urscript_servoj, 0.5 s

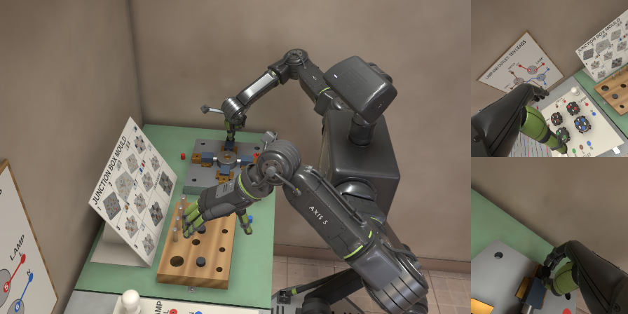R joints 103 67 -119 113 -117 99 -42, 406 -427 94, 1 0 -100, -2 -100 0, 18, tips 13 30 124, 23 64 125, 6 63 124, -9 40 60, -21 39 54. L joints 12 114 30 102 112 -89 24, 352 390 471, 0 0 -100, -100 0 0, 96, tips 15 12 123, 21 -106 124, 4 -106 125, -13 -107 122, -28 -104 102. Torso joints 421. Base. Camera 278 1019 1173, 6 -77 -63, -99 -10 3
servoj([1.7943, 1.1671, -2.0845, 1.9639, -2.0506, 1.7292, -0.7300]) # right
rq_move(206) # right
set_thumb([0.013, 0.030, 0.124]) # right
set_index([0.023, 0.064, 0.125]) # right
set_middle([0.006, 0.063, 0.124]) # right
set_ring([-0.009, 0.040, 0.060]) # right
set_little([-0.021, 0.039, 0.054]) # right
servoj([0.2160, 1.9936, 0.5314, 1.7882, 1.9581, -1.5499, 0.4127]) # left
rq_move(0) # left
set_thumb([0.015, 0.012, 0.123]) # left
set_index([0.021, -0.106, 0.124]) # left
set_middle([0.004, -0.106, 0.125]) # left
set_ring([-0.013, -0.107, 0.122]) # left
set_little([-0.028, -0.104, 0.102]) # left
set_torso([0.421])
set_base([0.000, 0.000, 0.0000])

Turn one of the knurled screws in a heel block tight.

servoj([1.6720, 0.9976, -1.9463, 1.5085, -1.5370, 1.9190, -0.0680]) # right
rq_move(255) # right
set_thumb([0.017, 0.048, 0.119]) # right
set_index([0.023, 0.055, 0.123]) # right
set_middle([0.005, 0.054, 0.121]) # right
set_ring([-0.010, 0.041, 0.057]) # right
set_little([-0.021, 0.041, 0.052]) # right
servoj([0.2151, 1.9934, 0.5310, 1.7893, 1.9581, -1.5488, 0.4133]) # left
set_base([0.000, 0.000, 0.0003])
